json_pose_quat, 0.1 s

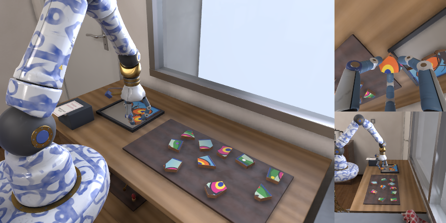R 465 136 66, 0 0 -100, 91 41 0, 41, tips 0 -29 146, 25 14 146, -25 14 146. Base. Camera -54 -512 576, 64 58 -51, 67 -74 -2
{"arm": {"position": [0.465, 0.136, 0.066], "rotation": [0.002, 0.542, 0.841, -0.002], "gripper": 0.041, "thumb": [0.000, -0.029, 0.146], "index": [0.025, 0.014, 0.146], "middle": [-0.025, 0.014, 0.146]}, "base": [0.000, 0.000, 0.000]}

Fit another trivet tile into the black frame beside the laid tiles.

{"arm": {"position": [0.487, 0.180, 0.065], "rotation": [0.003, 0.347, 0.938, 0.003], "gripper": 0.027, "thumb": [0.000, -0.025, 0.145], "index": [0.021, 0.012, 0.145], "middle": [-0.021, 0.012, 0.145]}}
